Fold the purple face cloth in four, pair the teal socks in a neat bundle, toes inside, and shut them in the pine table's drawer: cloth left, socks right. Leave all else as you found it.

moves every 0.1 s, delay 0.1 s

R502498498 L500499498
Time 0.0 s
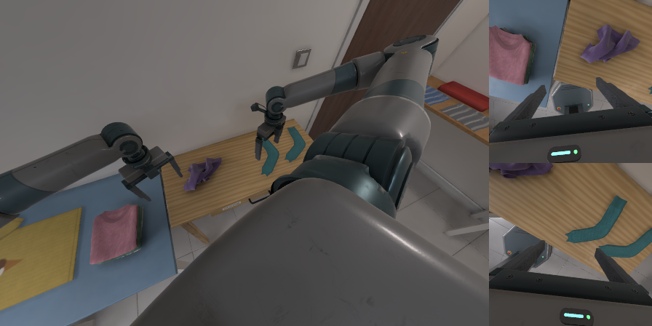C556 R525652371500600500568500573128e602550360 L420644319500600500568500573128e368569252 E453556

R500498498e496491505 L499499498
R498498497e487480510 L497499496 B500498498
R494498497500499500500 L494499494500499500500 B499496496
R490498496 L491499491 B499494495
R486499494500498500500 L488500488500498500500 B498493493
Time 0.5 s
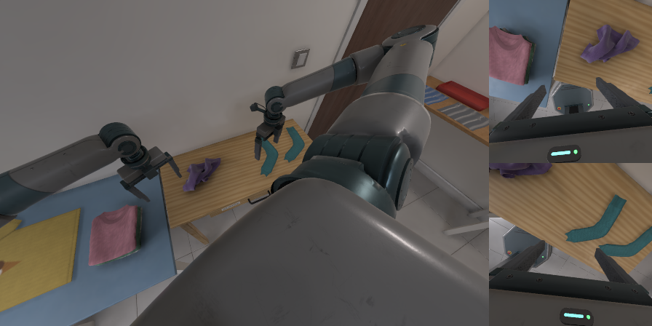C556 R524652370500600500568500573128e600546362 L420644318500600500568500573128e368569251 E453556

R481499492500498500500 L484499485500498500500 B498491491
R476499490500497500500 L481499483500497500500 B498489490
R472498490500497501500 L479499480 B498487489
R469499489500497501500 L476499478500497500500 B497486488
R467499488500497501500 L474499476500497500500 B497485486
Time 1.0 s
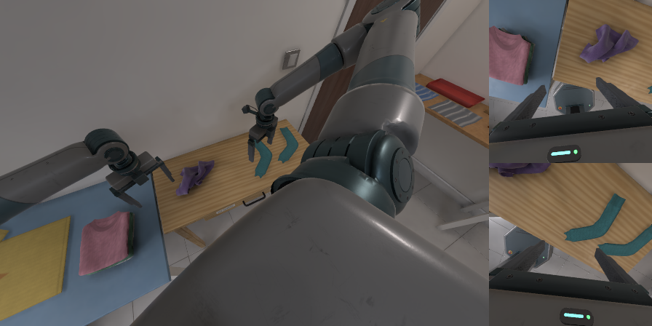C556 R516652368500600500566500575128e584534371 L413644313500600500566500575128e363569244 E453556

R466499486500496501500 L473499474500496500500 B497485485
R464498485500496500500 L472499472500496500500 B497484485
R462499484500496500500 L471499471500496500500e484496467 B497483485
R462499484500496500500 L471499470500496500500e484495465 B497483485
R462499483500496501500 L471499470500496500500 B496483484
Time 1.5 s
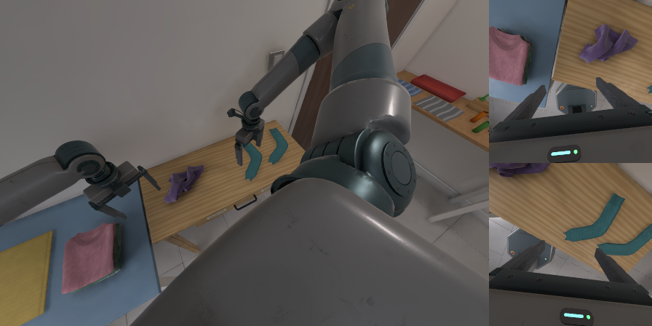C556 R502652363501600500562499578128e564528377 L402644303500600500562500578128e356569231 E453556

R463499484500496501500 L472499470500496500500 B496484484
R464498483500496501500 L473499470500496500500 B497484485
R466499483500496500500 L474499471500496500500 B497485486
R467499484500496500500 L475500472500496500500 B497485486
R469499485500497500500 L477500474500497500500 B497486487
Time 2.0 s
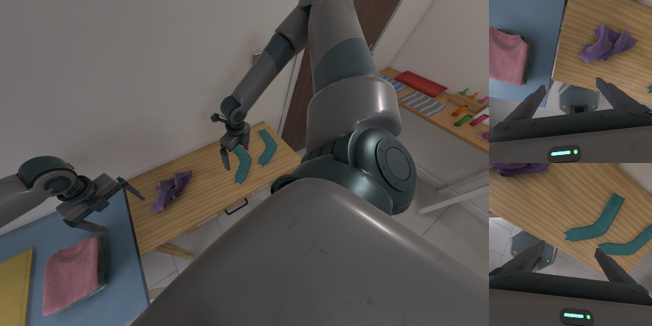C556 R488652357500600500558500581128e545526381 L391644292500600500558500582128e351568217 E453556

R473499486500497500500 L480499476500497500500 B498488489
R476499487e463495499 L482499479 B498489491
R479499488500497501500e466493497 L485499481500498500500 B498491492
R482499489e471492497 L488499484500498500500 B498493493
R487499492e477494497 L491499487 B499495494
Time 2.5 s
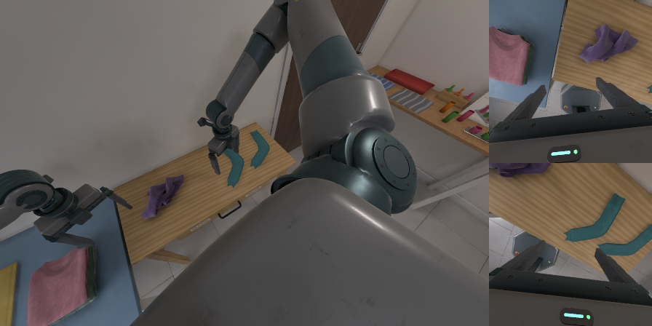C556 R478652353500600500555500584128e531524381 L384644284500600500555500584128e349567206 E453556

R491498494500499500500 L493499490 B500496496
R495499496
hold
hold
hold
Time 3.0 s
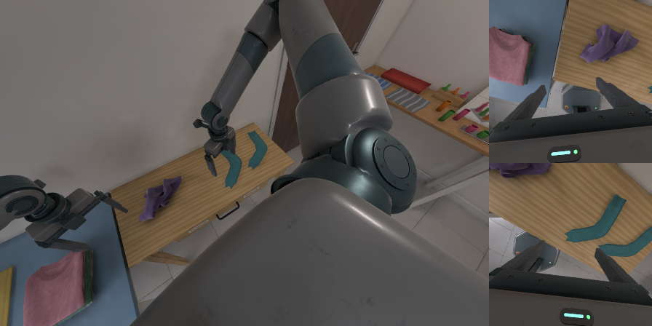C556 R475652351500600500554500584128e526523380 L382645281500600500554500584128e349567203 E453556

hold
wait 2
E506499
E528495
E560490
E595484
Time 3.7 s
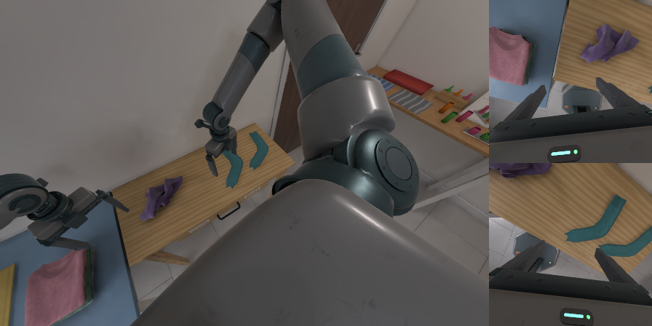C556 R478652352500600500556500583128e530523380 L383645284500600500556500583128e348567207 E455555

E620480
E631479
E624480
E601484
E565489
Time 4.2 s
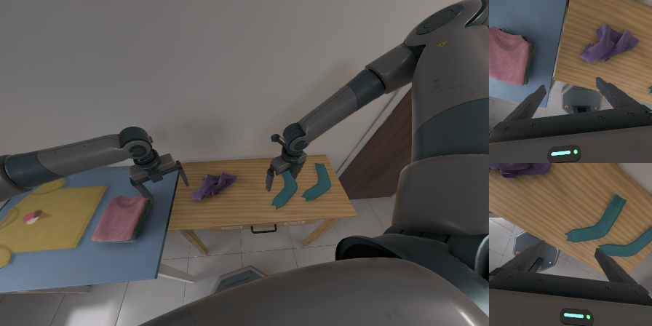C551 R546654342500600500592500540128e604525338 L429646335500600500592500540128e358569289 E487550

hold
hold
hold
hold
hold
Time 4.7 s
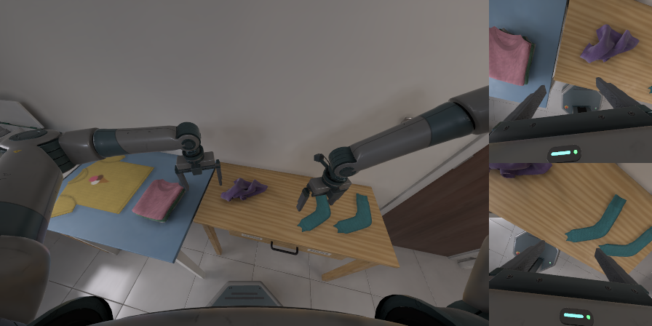C549 R570655328500600500598500518128e626525311 L455647348500600500598500518128e375569318 E500548

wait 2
R500499499
R502498499
R505497500501501500500
R509495501501502499500
R513493501501504499500
R516491502502505498500e507491491
R520490502502506499500e508489488
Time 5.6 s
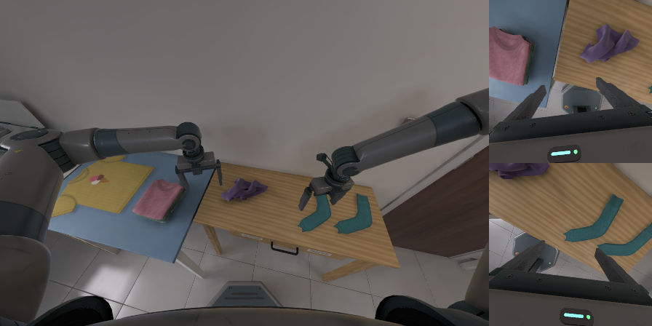C549 R572654328500600501599499517128e627524309 L455647348500600500598500518128e375569318 E500548

R523488502503506498500
R526487503503507498500
R529485502503508498500e513487480
R531484501503509499500e516486476
R533483500503510499500e517486473
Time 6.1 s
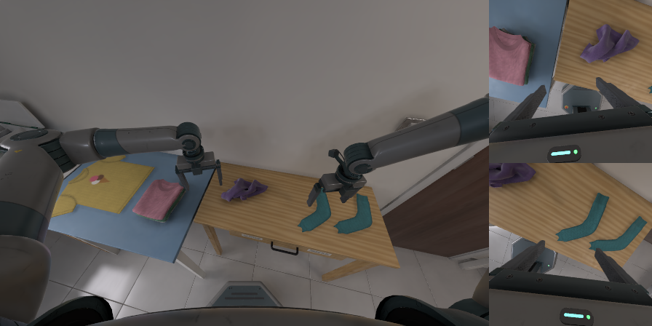C548 R581649330503600504600497508128e632520302 L455647348500600500598500518128e375569318 E500548

R534483498503510499500e518487471
R535483497504511499500e519488468
R535482496504512500500e519490466
R534483494504513501500e521492463
R533484492504513501500e521494461
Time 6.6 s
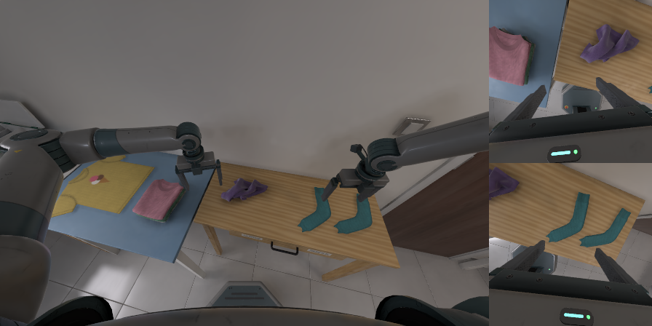C548 R594643329504600508600497494128e640515289 L455647348500600500598500518128e375569318 E500548

R531485490504513502500e521497460
R528487489504514503500e521501459
R524488487503514504500e521504458
R520491486503514505500e520510459
R516494485503513506500e520513458
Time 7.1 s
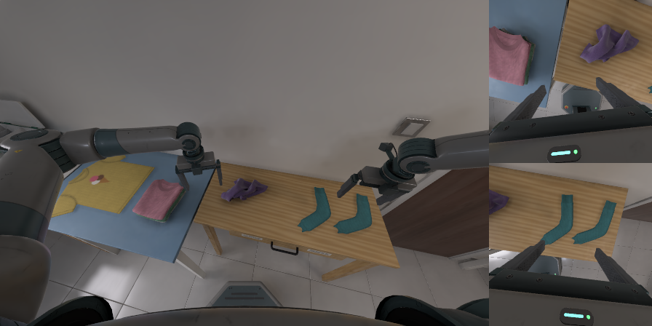C548 R606638326502599513597501476128e650514272 L455647348500600500598500518128e375569318 E500548

R511496485503513508500e519517458
R506499486503512509500e518521460
R500501487503512510500e517525462
R495503488503511511500e516530464
R489505490503510511500e514534469
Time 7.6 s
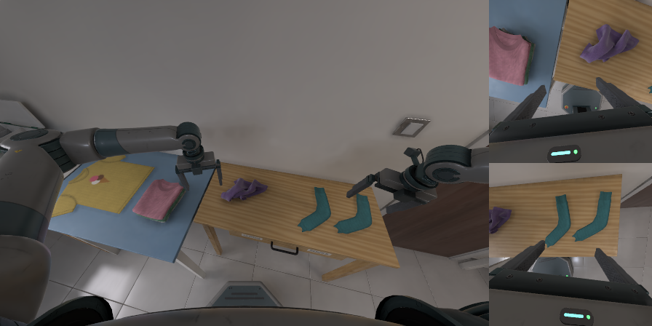C548 R611636321494598517591513460128e657521254 L455647348500600500598500518128e375569319 E500548

R482506492503509512500e513539472
R476507494503508513500e512544474
R470507496502506514500e510546480
R465506498502505515500e508550483
R460505500502503515500e506552488
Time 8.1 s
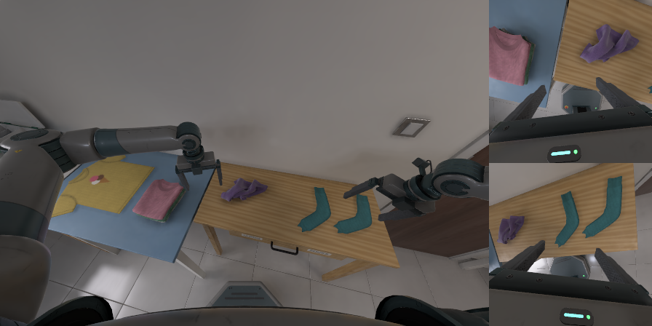C548 R605639319480595523581529450128e662535243 L455647348500600500598500518128e375569319 E500548

R456504502502502515500e504554494
R452503505502500514500
R448501506502499514500
R446499507502498514500e498548510
R444496507502497514500e495546515
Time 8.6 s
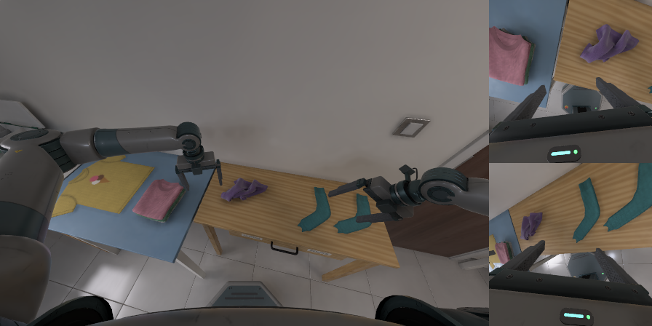C548 R588641320462589526573545449128e664554240 L455647348500600500598500518128e375569319 E500548

R443493508502495513500e494542520
R441491507502494513500e492542523
R443489506502493511500e491537526
R444488505503493511500e490532527
R445487504503492510500e489528530
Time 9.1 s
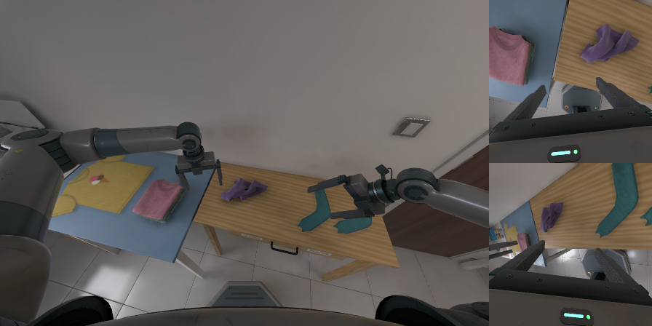C548 R567639323446580525566559454128e662570247 L455647348500600500598500518128e375569319 E500548

R447486503502492509500e488526532
R449485502502492508500e487523533
R452484501502492507500e486519534
R455484499502491506500e486516533
R458485498502491505500e486513533
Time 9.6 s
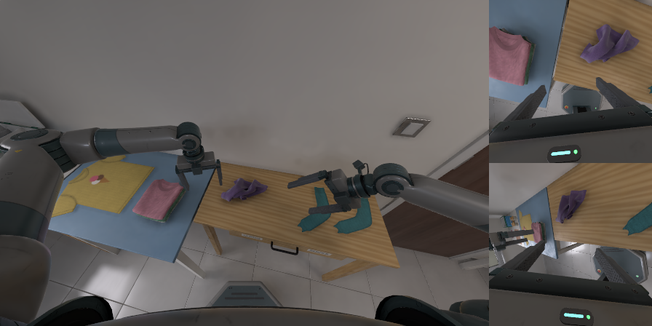C548 R546634325434573521563568462128e657579259 L455647348500600500598500518128e375569319 E500548

R461485497502491504500e486511532
R464486496502492504500e487507530
R468487496502493503500e487506528
R471488495501493503500e488504526
R475489495501494502500e489503523
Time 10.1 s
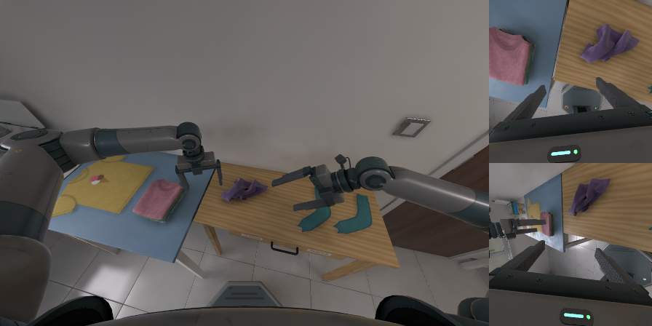C548 R532629324428568515563572472128e653583270 L455647348500600500598500518128e375569319 E500548

R478491495501494502500e490501521
R481492496501495501500e492501518
R485493496501496501500e492501515
R488494497501497500500e494500513
R491496497
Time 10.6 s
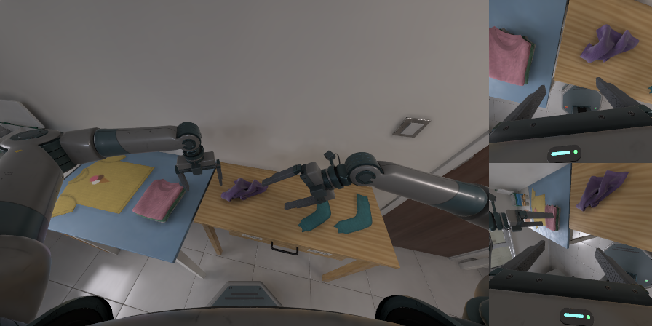C548 R523626323426566510563574477128e649584278 L455647348500600500598500518128e375569318 E500548

R494497498501498500500
hold
hold
R499499498
hold
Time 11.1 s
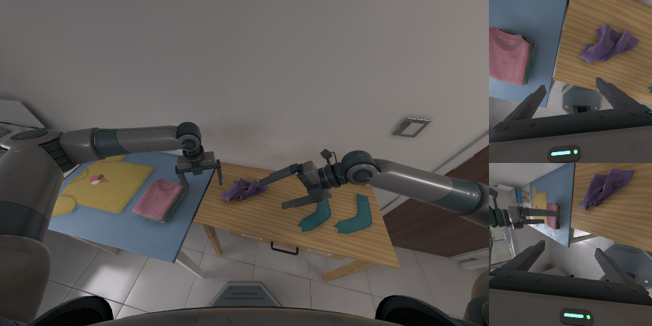C548 R521625323426566509564574480128e648584280 L455647348500600500598500518128e375569318 E500548

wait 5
R499498498
hold
hold
hold
R501502510499500496460 L505497507500502500460
R503505523499500491460 L512495517500505500460
R505509541498500484460 L520493531500508499460
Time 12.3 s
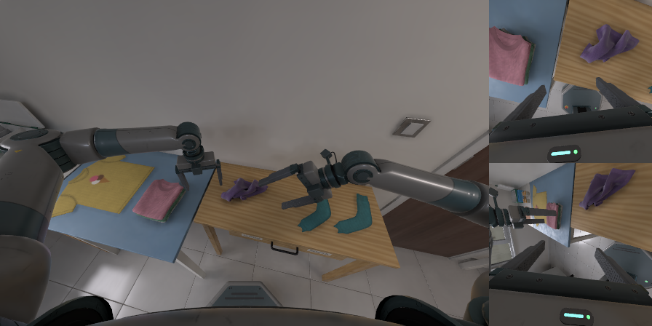C548 R521624323426567509564574479123e648584281 L455647348500600500598500518126e376569319 E500548

R507512555498501479460 L527491541500510499460
R508513565497501475460 L532490549500512499460
R509514570497501473481e450485566 L535488552501514499477
R509514571497500471500 L536487554501514499500
R510513571498500471500 L536487554501514498500
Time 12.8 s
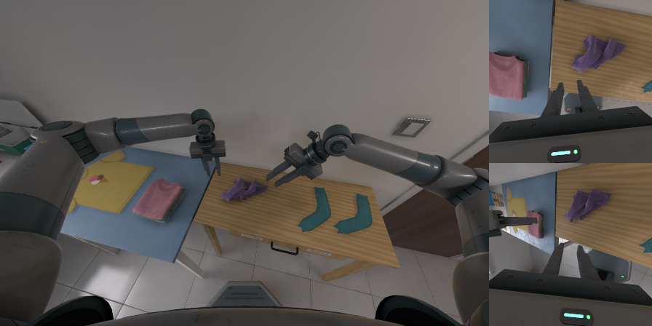C549 R524629343446584506581554477034e635582300 L465644363501600499600499505034e388568326 E500548

R510513569498500472500 L535487552501513498500
R509513566498501473500 L532488548501513498500e550492519
R508512559498501476500 L529490542501511499500
R507510551499501479500 L525491537501510499500
R506507541500500483500 L520492530501508499500
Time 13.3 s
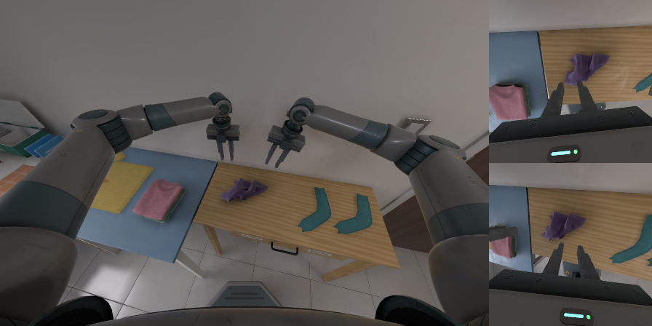C549 R527635370479598502595521475034e612575321 L478640383503600498599497487034e407565334 E500548

R505506532500500486500 L516493523501506499500
R504504520 L510495514501504500500
hold
R501500503 L501498502501501500500
hold
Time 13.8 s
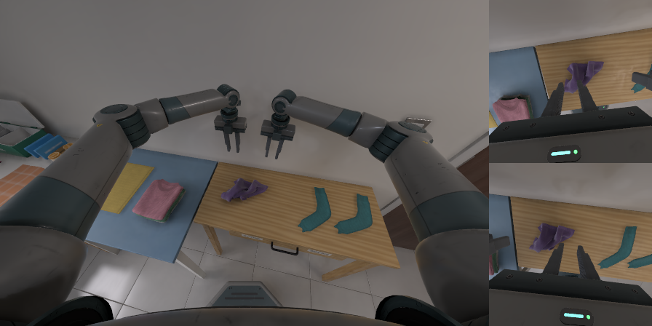C549 R529638382496600500597504475034e599571329 L485638392503600498598496479034e418564337 E500548

L500499499
hold
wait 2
L500499498
L499498497
hold
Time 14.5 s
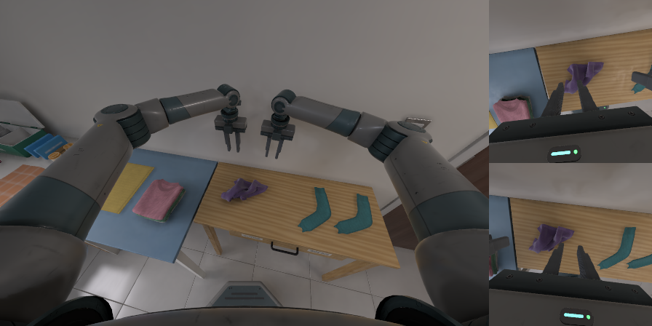C549 R529638383496600501597504475034e599571329 L485638393504600499598496478034e418564337 E500548

L499498498
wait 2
R500500499 L500500499
R500504499e497502502 L500504499e504506501
R500511499e497509502 L500511498e504512501
R500519499e497518502 L499519498e504521501
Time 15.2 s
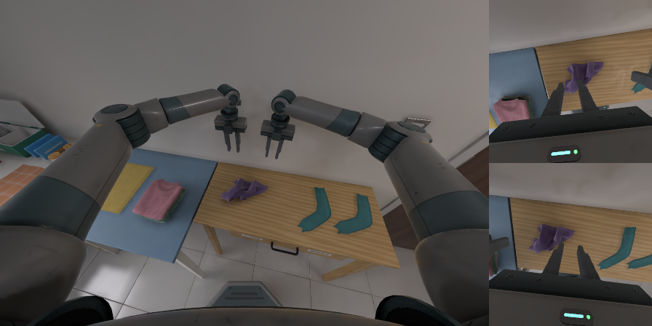C549 R529638383496600501597504475034e599571329 L485638393504600499598496478034e418564337 E500548

R500525499e497526501 L499526499e504527500
R499530499e496530501 L499531499e504531500
R499531499e496531501 L500532499e504532500
R499530499e496531501 L500531498e504532500
R500527499e497529501 L500527498e504530500
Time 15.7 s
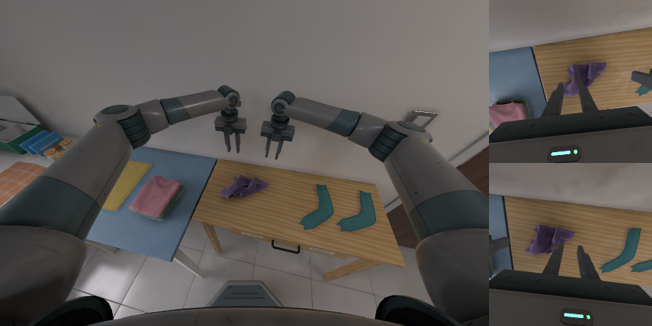C549 R529639383496600501597504475034e599571329 L485639392504600499598496478034e418564337 E500548

R500525498e497527501 L499525499e504528501
R500526498e497527501 L499525499e504528501
R500526498e497527501 L499525499e504527501
R499525499e497527501 L500525499e504527501
R499526499e497528501 L500526499e504528501
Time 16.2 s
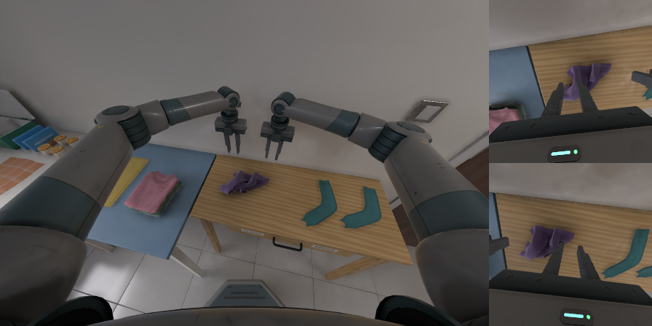C549 R529640383496600501597504475034e599571329 L485640393504600499598496478034e418565337 E500548

R499526499e497529501 L500526499e504529501
R500527499e497530501 L500527498e503530500
R500526499e497529501 L500526498e503529500
R500525499e497528501 L499525498e503528500
R500524499e497526501 L499524499e503527500
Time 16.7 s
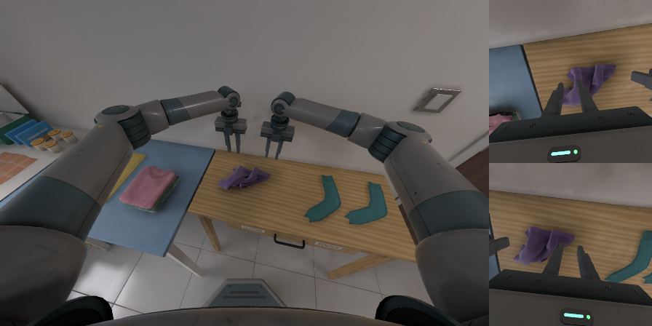C549 R529640383496600501597504475034e599571329 L485640392504600499598496478034e418564337 E500548

R499523499e497525501 L499523499e503526501
R499524499e497526502 L500524499e504527501
R499523499e497527502 L500523499e503527501
R500519499e497524502 L500519499e503524501
R500512499 L500512499e504517501
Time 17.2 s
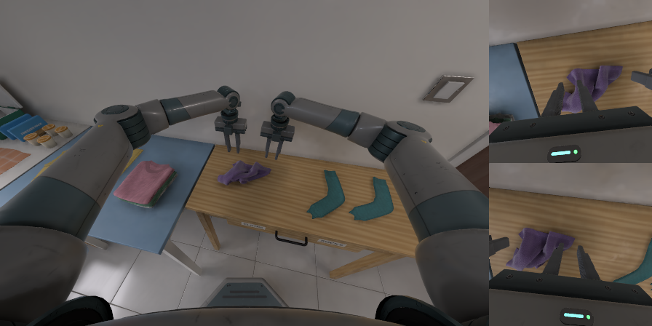C549 R529639383496600501597504475034e599571329 L485639393504600499598496478034e418564337 E500548

hold
hold
hold
R500510498 L499511498
R500521498 L499522499
